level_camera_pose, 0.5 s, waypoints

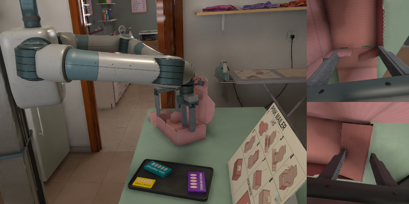R 135 533 1143, 3 100 -3, 38 -4 -93, 64. L 49 526 1332, 1 100 0, -90 0 -44, 104. Base. Camera 610, -2 33 94, 100 6 0
R534633536503600497538496407064 L512632583501600500410500456104 B500500500

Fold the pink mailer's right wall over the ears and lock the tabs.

R534645533504599487538486409046 L511635583499600500410499456105
